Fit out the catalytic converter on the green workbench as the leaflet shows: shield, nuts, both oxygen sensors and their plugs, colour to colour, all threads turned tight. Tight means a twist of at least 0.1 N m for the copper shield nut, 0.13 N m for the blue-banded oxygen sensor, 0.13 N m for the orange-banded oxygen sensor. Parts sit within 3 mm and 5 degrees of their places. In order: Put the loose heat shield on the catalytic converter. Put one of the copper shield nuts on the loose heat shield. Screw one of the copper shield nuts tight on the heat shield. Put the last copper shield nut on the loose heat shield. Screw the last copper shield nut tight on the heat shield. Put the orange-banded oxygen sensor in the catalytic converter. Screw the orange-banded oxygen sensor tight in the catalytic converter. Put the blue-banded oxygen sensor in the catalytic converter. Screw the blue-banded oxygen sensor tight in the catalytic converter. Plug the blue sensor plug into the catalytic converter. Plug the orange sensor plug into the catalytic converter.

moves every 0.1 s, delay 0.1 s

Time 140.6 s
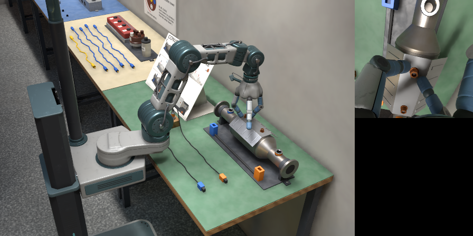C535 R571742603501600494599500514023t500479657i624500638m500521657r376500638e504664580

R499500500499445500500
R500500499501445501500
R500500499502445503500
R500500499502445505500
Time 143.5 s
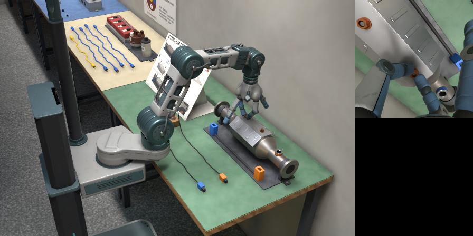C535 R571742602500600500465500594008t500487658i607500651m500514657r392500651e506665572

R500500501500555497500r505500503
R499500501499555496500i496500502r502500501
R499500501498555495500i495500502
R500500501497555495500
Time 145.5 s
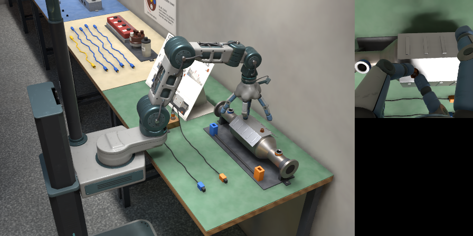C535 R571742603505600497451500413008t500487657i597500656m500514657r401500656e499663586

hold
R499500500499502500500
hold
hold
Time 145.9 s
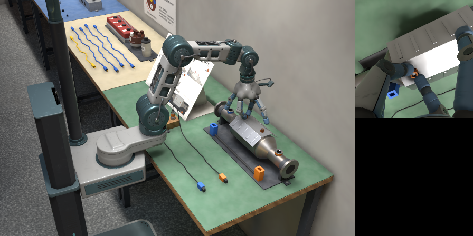C535 R571742603507600494434500425008t500487658i597500656m500514657r401500656e499663587

hold
Rt500504498m500493497
Rt500501500m500501500
Rt500498500m500502500
Rt500496500m500504500
Rt500492499i508500496m500507499r493500496
Rt500492500i515500491m500505500r485500491
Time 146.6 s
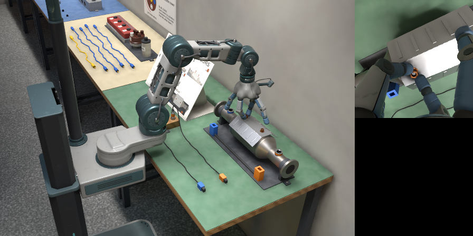C535 R570742603506600494434500425014t500484658i598500656m500517657r401500656e499663587

Rt500493500i518500488r480500487
Rt500498500i517500488r484500489
R501500500501488501500r488500491
R501500499502466504500i507500495r493500494
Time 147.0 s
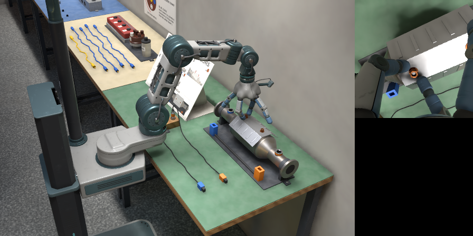C535 R570742603506600494435500424025t500477657i616500644m500521657r383500644e499663587

R501499498502451505500t500501499i506500496m500496498r495500496
R501499499502446505500t500505498i500500501m500492496r501500501
R500500500501445504500t500507497i493500505m500487494r507500505
R500501500501445503500i493500506m500490496r507500506
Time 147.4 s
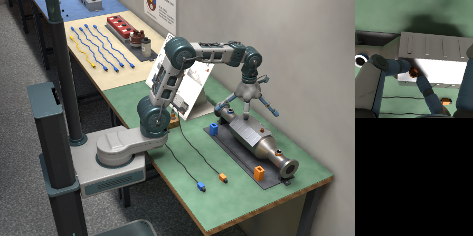C535 R571742603501600499499499400017t500480656i622500640m500517655r378500640e502663582

R500500500500445501500t500497502i504500497m500503502r497500497
R500500501500444501500m500509504
R500500501499445501500t500495503i507500494m500511504
R501501500498445502500m500508503
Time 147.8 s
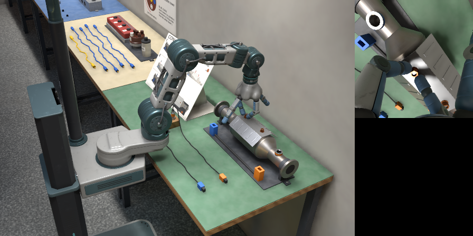C535 R570742603500600499572500431020t500480657i622500640m500518657r378500640e504664580

R501500500496445502500m500502501
R500500501495445501500m500499500
R499500502495445500500t500501500
R499500501495445499500m500498499
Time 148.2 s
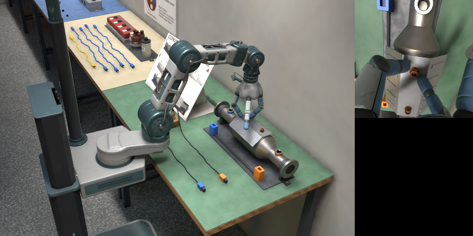C535 R571742603500600494600500504025t500478658i624500638m500522658r376500638e505665580

R499500500497445499500
R499500499500445501500
R500500499502445503500
R500500499503445505500
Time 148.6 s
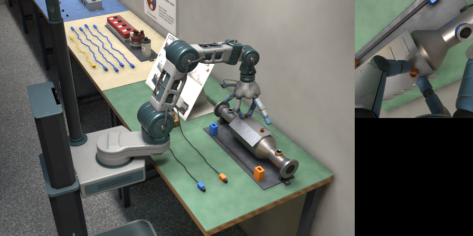C535 R570742603506600494566500575022t500479658i624500638m500521657r376500638e503664577

R500500499502445505500
R501500499501446505500
R501500500501446503500
R500501500500445502500e507505491
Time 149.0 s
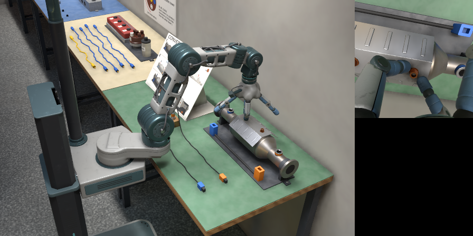C535 R571742602501600499492501600022t500479658i624500638m500521657r376500638e506665573

R500500499500445501500
R500500499500445501500
R500500501499445501500
R500500502497445502500
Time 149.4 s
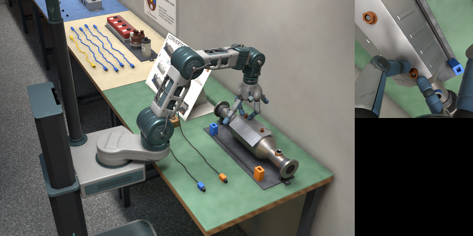C535 R571742602499600499423500563022t500479658i624500638m500521657r376500638e507667571

R500500501496457502500t500506500m500496501
R500501500498479501500
Rt500506500m500495500
Rt500506500m500494500
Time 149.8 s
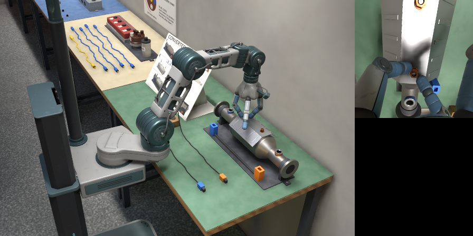C535 R571742603499600496402499519014t500484658i624500638m500518658r376500638e508668572

Rt500501500m500494500
R499501500499500500500m500494500
Rt500504498m500495497r501500501
R500501500500500500500t500509496i497500502m500492495r504500504
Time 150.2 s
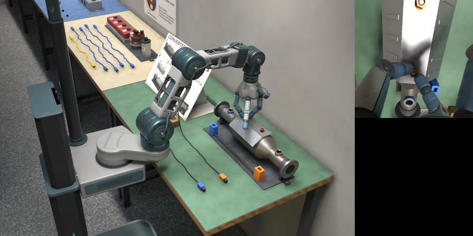C535 R570742603499600495402500519010t500484659i624500638m500513659r376500638e508668573

Rt500512494i493500506m500489493r507500506
R500501500
R500501500501512500500t500509495i493500505r507500505
R500500500503534499500i493500505r507500505
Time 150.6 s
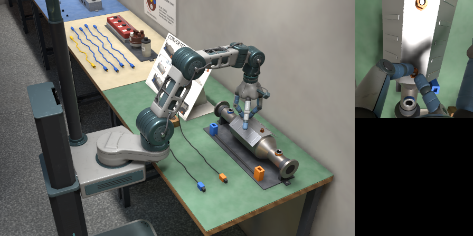C535 R571742603499600495402500521008t500487658i618500643m500514658r382500644e508668572

R499500500503550498500i493500505r507500505
R499500500502555498500i493500505r507500505
R500500500502555499500i493500505r507500505
R500500500501555499500i493500504r507500504
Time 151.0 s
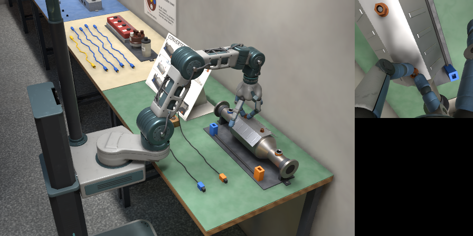C535 R571742603500600499438500579008t500487658i610500649m500514657r390500649e507666571

R499500500500555499500i493500504r507500504
R499500500500555498500i493500504r506500503
R499500501500555496500i493500504r506500503
R499500501498555494500
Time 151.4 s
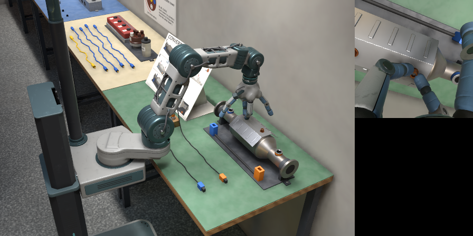C535 R571742602502600500514500599008t500487657i602500654m500514657r398500653e504664573

R500501501497555495500r504500502
R500501501497555496500
R501501501498556498500
R501501501499556500500
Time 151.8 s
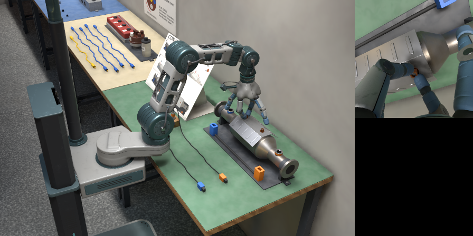C535 R570742603506600492581500559008t500487657i598500656m500514657r402500656e503664580

R501501500502555501500
R501501499505555500500e506501495
R500501499506555499500
R500501499506555499500
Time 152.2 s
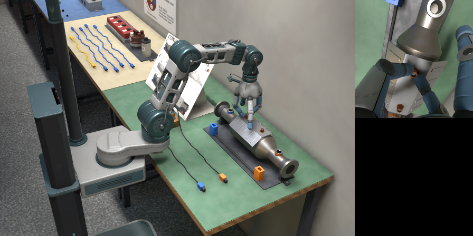C535 R571742603500600494598499482008t500487657i598500656m500514657r402500656e505665580

R500501499504555498500
R500501499502555499500
R500501499501555499500
R500501500501555499500
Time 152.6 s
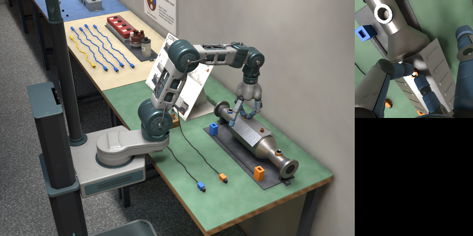C535 R571742603500600500555500417008t500487657i598500656m500514657r402500656e503664580

R499501500500556498500
R499501500500556497500
R499501500499555495500
R499501500498555494500
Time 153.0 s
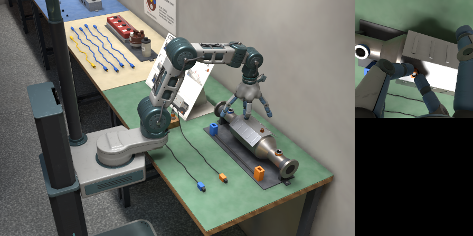C535 R571742603503600499478500402008t500487657i598500656m500514657r402500656e500663584

R499501501497543495500
R499501500498522497500
hold
Rt500508496m500488493
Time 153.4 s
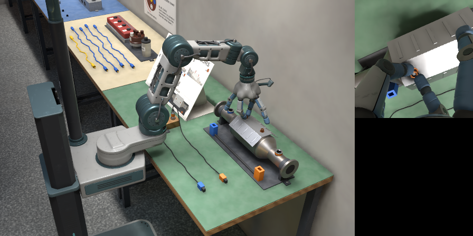C535 R571742603507600494434500425008t500487657i598500656m500514657r402500656e498663588

hold
Rt500506497m500491495
Rt500502499m500497498
Rt500499500m500501500
Rt500496500m500503500
Rt500495500m500505500
R500501500t500493500i513500493m500507500r487500493
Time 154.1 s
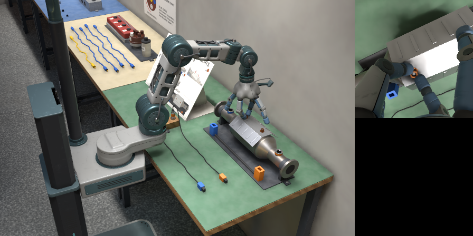C535 R570742603508600494434500425012t500485657i598500656m500515657r402500656e498662588

Rt500493501i515500491m500508501r485500491
Rt500493501i515500491m500507501r485500491
R500501500500497501500i509500493m500505501r486500490
R501501500501478503500i507500495r488500491
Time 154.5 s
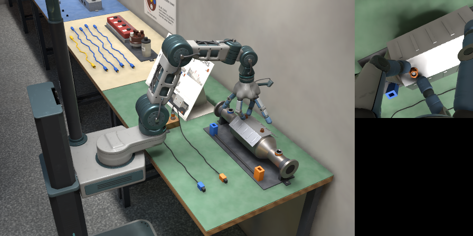C535 R570742603507600494435500424025t500478657i613500648m500522657r388500648e498663588

R501500499503458505500t500501499i510500491m500499499r490500492
R501500498503448506500t500505498i507500494m500492497r497500498
R501500499501446505500t500508497i501500499m500487495r504500503
R501500500500445504500t500507497i494500505m500488495r507500506e510503488
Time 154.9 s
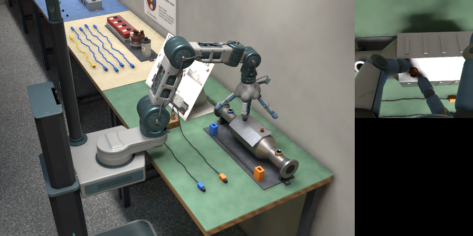C535 R571742602503600499488500401021t500480656i622500640m500520656r378500640e501663583

R500500500500446502500t500496502i503500497m500505502r497500497
R500500499500447501500t500497501i503500497m500502501r496500496
R500500501500447501500t500501500i501500499m500498499r499500499
R500500501499446502500t500506498i493500505m500492497r507500505
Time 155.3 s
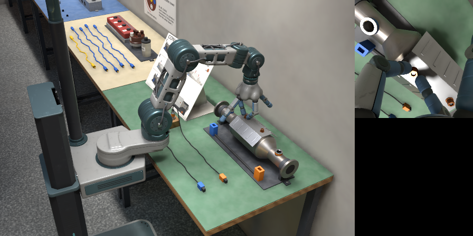C535 R570742603500600499562499421019t500480656i622500640m500518655r378500640e504664579

R501501500497446502500t500497502i502500498m500504502r497500498
R500501501495446502500t500497501i503500498m500502501r497500497
R499500502494447501500t500500499i499500501m500498499r501500501
R499500501494447500500t500498501i503500497m500504502r497500497
